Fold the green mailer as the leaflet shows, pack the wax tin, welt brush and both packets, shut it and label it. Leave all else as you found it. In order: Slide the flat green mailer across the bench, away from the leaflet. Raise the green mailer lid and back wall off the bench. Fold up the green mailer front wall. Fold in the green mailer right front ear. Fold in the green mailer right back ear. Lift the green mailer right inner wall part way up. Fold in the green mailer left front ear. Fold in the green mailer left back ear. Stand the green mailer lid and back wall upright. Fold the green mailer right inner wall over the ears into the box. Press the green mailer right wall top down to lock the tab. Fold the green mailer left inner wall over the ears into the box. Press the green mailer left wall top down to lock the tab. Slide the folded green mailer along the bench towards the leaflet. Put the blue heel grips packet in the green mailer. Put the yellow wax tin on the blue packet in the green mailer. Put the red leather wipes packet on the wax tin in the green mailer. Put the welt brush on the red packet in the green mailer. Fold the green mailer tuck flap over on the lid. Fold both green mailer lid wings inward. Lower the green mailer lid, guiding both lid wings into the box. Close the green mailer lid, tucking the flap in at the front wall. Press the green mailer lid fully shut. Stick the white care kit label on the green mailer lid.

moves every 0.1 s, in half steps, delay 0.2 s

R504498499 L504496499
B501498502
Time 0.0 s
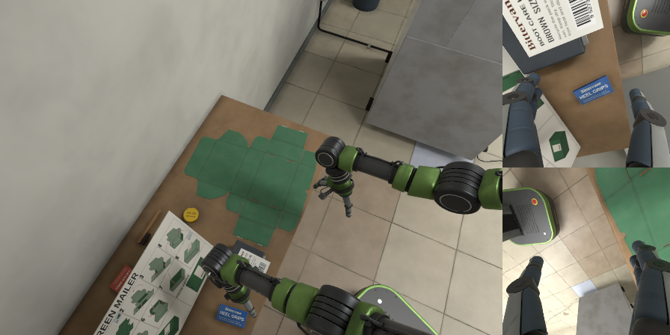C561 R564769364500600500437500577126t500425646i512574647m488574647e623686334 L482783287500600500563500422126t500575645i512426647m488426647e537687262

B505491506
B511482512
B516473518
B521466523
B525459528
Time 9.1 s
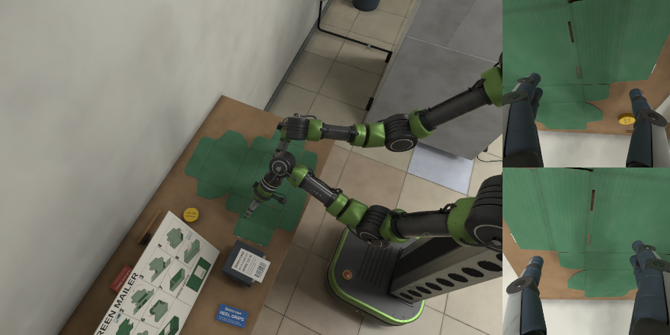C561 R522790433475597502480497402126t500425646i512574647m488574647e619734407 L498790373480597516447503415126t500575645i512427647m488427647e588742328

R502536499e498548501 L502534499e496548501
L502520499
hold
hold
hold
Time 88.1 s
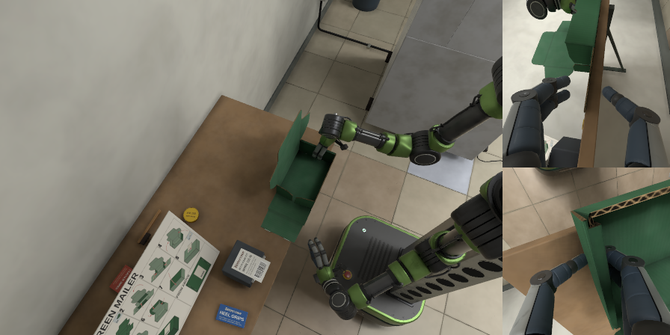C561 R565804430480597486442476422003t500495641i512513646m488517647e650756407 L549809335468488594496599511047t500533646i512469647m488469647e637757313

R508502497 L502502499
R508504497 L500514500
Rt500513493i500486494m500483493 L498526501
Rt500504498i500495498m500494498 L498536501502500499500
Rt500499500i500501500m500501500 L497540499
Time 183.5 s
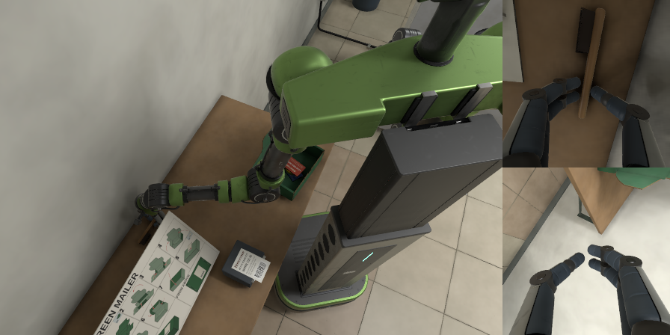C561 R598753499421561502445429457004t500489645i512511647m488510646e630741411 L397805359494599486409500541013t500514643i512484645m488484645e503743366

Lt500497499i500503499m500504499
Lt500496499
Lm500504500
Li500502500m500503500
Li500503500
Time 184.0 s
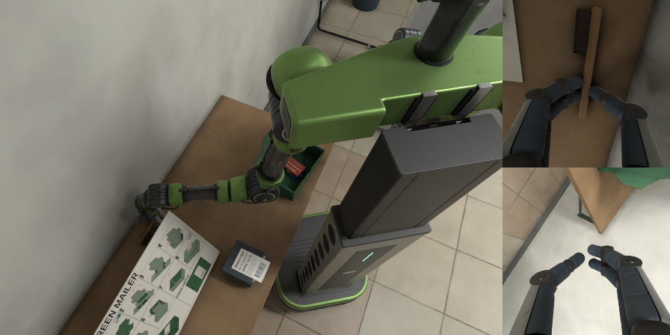C561 R598753499421561502445429457004t500489645i512511647m488510646e630741411 L397805359494599486409500541009t500513643i512486645m488486645e503743366

L503492499t500497499m500504499
L504482499
L509468503t500498500m500503500
L518454508t500499500i500501499m500502500
L528444518t500498500
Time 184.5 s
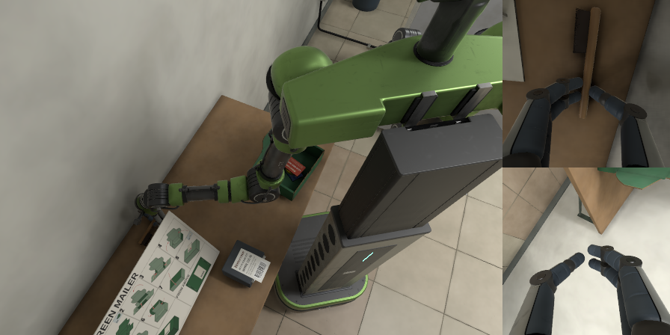C561 R598753499421561502444429457004t500489645i512511647m488510646e630741411 L397804360494599486409500541009t500513643i512487646m488487645e503743366

L534442524i500502500
L529456521i500502500
Lt500499500i500501500
L509488505
hold
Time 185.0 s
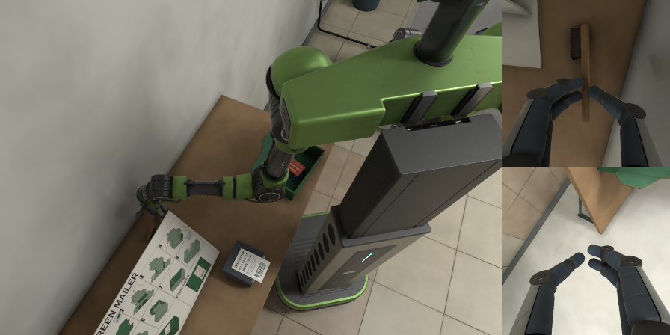C561 R598753499421561502444429457004t500489645i512511647m488510646e630741411 L402794363493599486409500541007t500512644i512488645m488487646e508744367

Lm500501500
hold
L504500501
L518502515
L535506533
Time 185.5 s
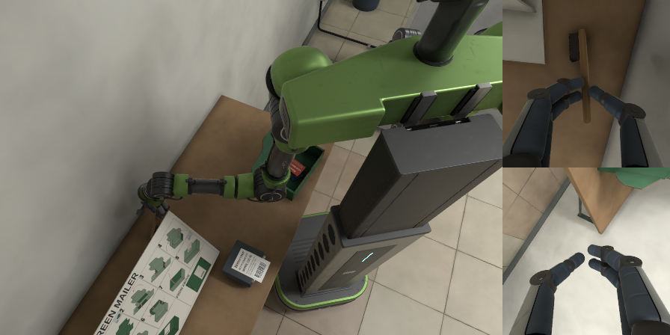C561 R598753499421561502444429457004t500489645i512511647m488510646e630741411 L403793364494599486409500541008t500512644i512488645m488487646e508744367

L548508546
L554512552
L556518551
L556528547
L554540540
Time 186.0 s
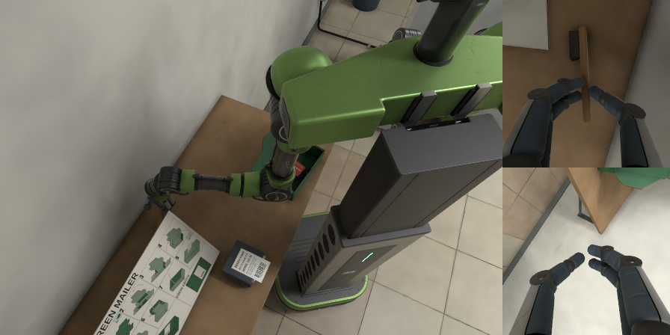C561 R598753499421561502444429457004t500489645i512511647m488510646e630741411 L411796372494599486409500541008t500512644i512488645m488487646e517745368

L548546532
L535536521m500501500
Lt500501500i500499500m500499500
Lt500510501i500491501m500491501
L504504499t500516501i500487501m500487500
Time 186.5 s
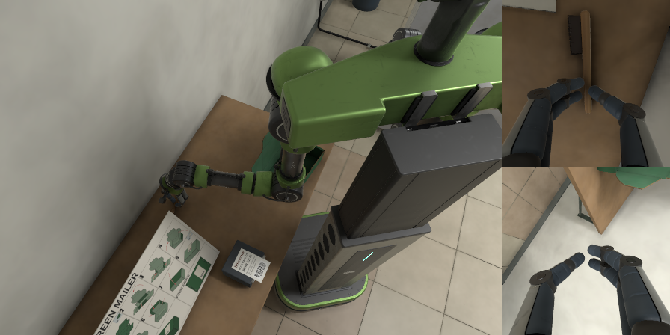C561 R598753499421561502445429457004t500489645i512511647m488510646e630741411 L419802378494599486409500541007t500512644i512488645m488487646e524745367

Lt500518501i500488501m500489500
Lt500514501
Lt500507501
Lt500499500
Lt500496500
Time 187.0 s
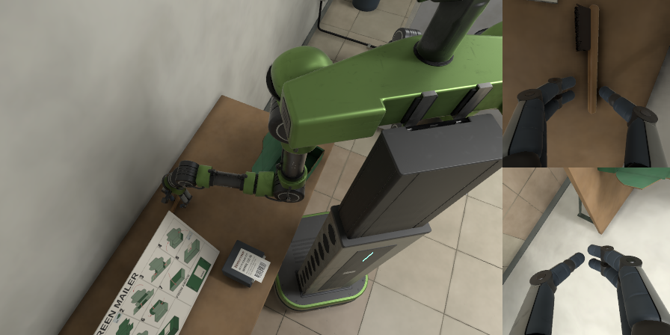C561 R598753499421561502444429457004t500489645i512511647m488510646e630741411 L419803379494599486409500541040t500532645i512475646m488475646e525745367

Lt500495500
Lt500497500
hold
hold
L492500480510494497500
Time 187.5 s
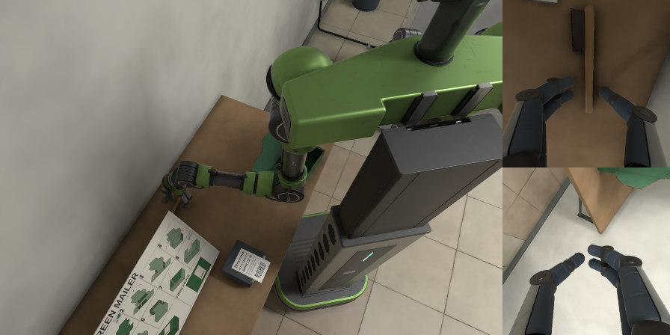C561 R598753499421561502445429457004t500489645i512511647m488510646e630741411 L419803378494599486409500541035t500527645i512475646m488474646e525745367

L485502463517488493500
L479510450522484493500
L480516453520486492500
L486514466515490494500
hold
L499504491
